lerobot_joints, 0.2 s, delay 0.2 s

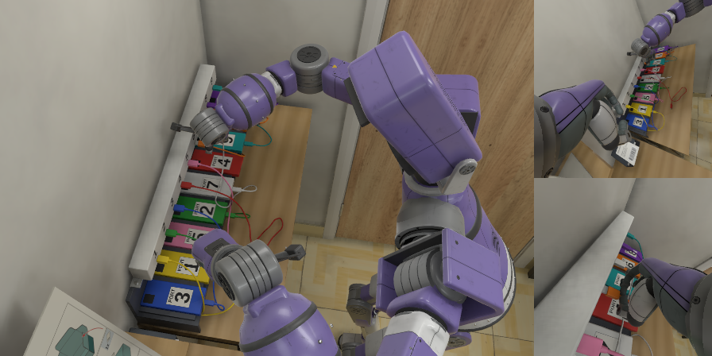R joints 99 34 -90 84 58 -108 145, 554 -238 993, 14 5 -99, -8 -99 -6, 0, tips 17 38 107, 22 52 108, 6 45 63, -10 43 55. L joints 139 74 -85 115 113 -80 2, 391 234 1265, 0 0 -100, -71 70 0, 5, tips 17 -32 106, 18 -62 108, 6 -43 74, -10 -41 66. Torso joints 490. Base. Camera 256 595 2078, 10 -57 -82, -98 -17 0
{"right_j1.pos": 99.2, "right_j2.pos": 34.0, "right_j3.pos": -89.6, "right_j4.pos": 83.6, "right_j5.pos": 57.8, "right_j6.pos": -108.0, "right_j7.pos": 144.6, "right_grip.pos": 0, "right_thumb_x.pos": 16.9, "right_thumb_y.pos": 37.9, "right_thumb_z.pos": 107.0, "right_index_x.pos": 22.3, "right_index_y.pos": 51.8, "right_index_z.pos": 108.4, "right_middle_x.pos": 6.2, "right_middle_y.pos": 45.1, "right_middle_z.pos": 62.5, "right_ring_x.pos": -10.1, "right_ring_y.pos": 43.2, "right_ring_z.pos": 55.5, "left_j1.pos": 138.7, "left_j2.pos": 74.2, "left_j3.pos": -85.4, "left_j4.pos": 115.4, "left_j5.pos": 112.6, "left_j6.pos": -79.5, "left_j7.pos": 2.4, "left_grip.pos": 5, "left_thumb_x.pos": 17.3, "left_thumb_y.pos": -32.4, "left_thumb_z.pos": 105.9, "left_index_x.pos": 17.9, "left_index_y.pos": -61.6, "left_index_z.pos": 108.0, "left_middle_x.pos": 6.3, "left_middle_y.pos": -43.2, "left_middle_z.pos": 73.8, "left_ring_x.pos": -10.1, "left_ring_y.pos": -40.5, "left_ring_z.pos": 66.3, "t1.pos": 490.4, "forward.pos": 0.0, "left.pos": 0.0, "turn_left.pos": 0.0}

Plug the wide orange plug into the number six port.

{"right_j1.pos": 99.2, "right_j2.pos": 33.5, "right_j3.pos": -89.3, "right_j4.pos": 83.2, "right_j5.pos": 57.7, "right_j6.pos": -108.1, "right_j7.pos": 145.1, "right_grip.pos": 0, "right_thumb_x.pos": 18.4, "right_thumb_y.pos": 45.2, "right_thumb_z.pos": 102.6, "right_index_x.pos": 20.3, "right_index_y.pos": 44.8, "right_index_z.pos": 103.4, "right_middle_x.pos": 6.2, "right_middle_y.pos": 45.1, "right_middle_z.pos": 62.4, "right_ring_x.pos": -10.1, "right_ring_y.pos": 43.2, "right_ring_z.pos": 55.4, "left_j1.pos": 138.7, "left_j2.pos": 74.2, "left_j3.pos": -85.5, "left_j4.pos": 115.3, "left_j5.pos": 112.6, "left_j6.pos": -79.5, "left_j7.pos": 2.3, "left_grip.pos": 5, "left_thumb_x.pos": 17.8, "left_thumb_y.pos": -32.3, "left_thumb_z.pos": 106.7, "left_index_x.pos": 17.4, "left_index_y.pos": -61.4, "left_index_z.pos": 107.5, "left_middle_x.pos": 6.2, "left_middle_y.pos": -43.3, "left_middle_z.pos": 74.1, "left_ring_x.pos": -10.1, "left_ring_y.pos": -40.5, "left_ring_z.pos": 66.4, "t1.pos": 490.5, "forward.pos": 0.1, "left.pos": 0.0, "turn_left.pos": 0.0}
